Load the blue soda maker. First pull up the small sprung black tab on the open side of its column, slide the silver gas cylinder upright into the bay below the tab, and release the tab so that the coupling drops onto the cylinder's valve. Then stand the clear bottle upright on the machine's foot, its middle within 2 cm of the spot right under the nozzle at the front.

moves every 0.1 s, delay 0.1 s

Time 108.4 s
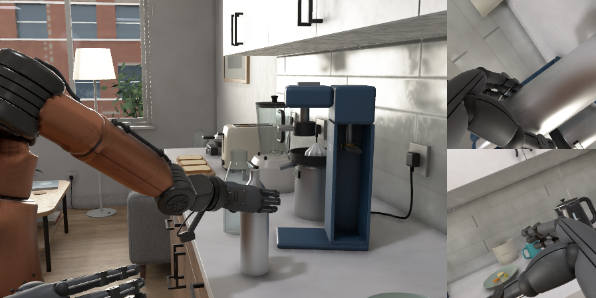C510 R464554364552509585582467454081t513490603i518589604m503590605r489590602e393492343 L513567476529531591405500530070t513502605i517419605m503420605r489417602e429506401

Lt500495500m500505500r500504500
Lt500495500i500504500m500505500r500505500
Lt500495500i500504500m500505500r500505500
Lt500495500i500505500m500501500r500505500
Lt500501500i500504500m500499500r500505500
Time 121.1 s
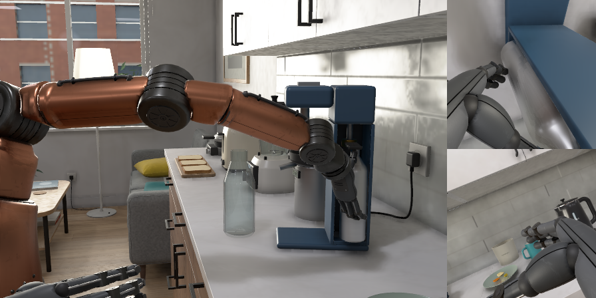C510 R464554364552509585582467454081t513490603i518589604m503590605r489590602e393492343 L573561502569506572498401510081t513531589i517388588m503389591r490389588e471511456

L500491502501499500500i501503503
hold
L499499500i500500499
hold
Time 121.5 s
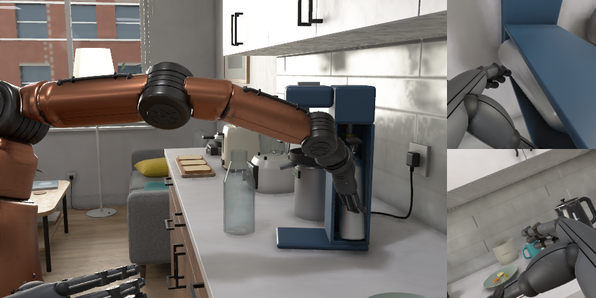C510 R464554364551509585582467454081t513490603i518589604m503590605r489590602e393492343 L573558503568505573498400509081t513531589i518391591m503389591r490389588e471510457

L500499500
hold
Lt499501499
L499499501502500500500
L500499504505500499500
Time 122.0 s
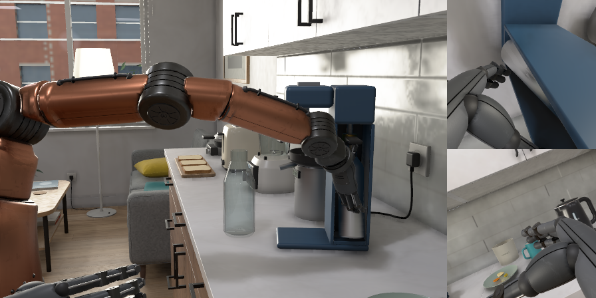C510 R464554364552509585582467454081t513490603i518589604m503590605r489590602e393492343 L573558503568505573498400509081t513531589i518390589m503389591r490389588e471510457

L500499505507500499500
L500499506508500498500
L500499506509500498500t500501498
L500499506509500499500
